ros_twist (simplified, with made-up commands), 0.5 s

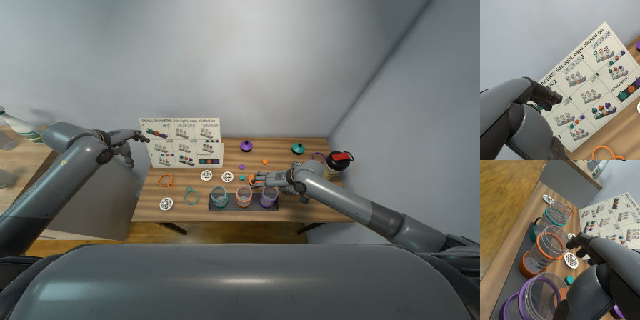R 385 -139 974, 1 -1 -100, 27 96 0, 96, tips 17 -37 106, 32 129 106, 6 131 108, -20 130 104. L 468 390 1154, -1 0 -100, -100 9 1, 96, tips 17 13 122, 29 -106 123, 6 -107 125, -18 -107 121. Base. Head 0 58. Camera 119 0 1656, 53 0 -85, 0 -100 0

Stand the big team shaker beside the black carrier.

right_twist: {linear: {x: 0.001, y: 0.002, z: 0.001}, angular: {x: 0.01, y: 0.00, z: 0.01}}
right_gripper: {position: 0.096}
right_thumb: {thumb_x: 0.000, thumb_y: 0.000, thumb_z: 0.000}
right_index: {index_x: 0.000, index_y: 0.000, index_z: 0.000}
right_middle: {middle_x: 0.000, middle_y: 0.000, middle_z: 0.000}
right_ring: {ring_x: 0.000, ring_y: 0.000, ring_z: 0.000}
left_twist: {linear: {x: 0.000, y: 0.000, z: 0.000}, angular: {x: 0.00, y: 0.00, z: 0.00}}
left_gripper: {position: 0.096}
left_thumb: {thumb_x: 0.000, thumb_y: 0.000, thumb_z: 0.000}
left_index: {index_x: 0.000, index_y: 0.000, index_z: 0.000}
left_middle: {middle_x: 0.000, middle_y: 0.000, middle_z: 0.000}
left_ring: {ring_x: 0.000, ring_y: 0.000, ring_z: 0.000}
cmd_vel: {linear: {x: 0.000, y: 0.000}, angular: {z: 0.000}}
head: {pan: 0.00, tilt: 0.00}
